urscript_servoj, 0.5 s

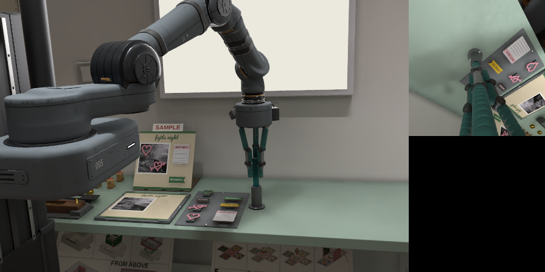R joints -53 -12 58 81 -13 48 52, 343 528 101, 1 0 -100, 1 -100 0, 16. Torso joints 811. Base. Camera 497 -640 463, -24 95 -21, 97 24 -5
servoj([-0.9323, -0.2035, 1.0046, 1.4116, -0.2285, 0.8342, 0.9143])
rq_move(224)
set_torso([0.811])
set_base([0.000, 0.000, 0.0000])

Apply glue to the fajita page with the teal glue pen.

servoj([-0.9308, -0.2058, 0.9324, 1.4167, -0.2506, 0.9131, 0.8913])
rq_move(255)
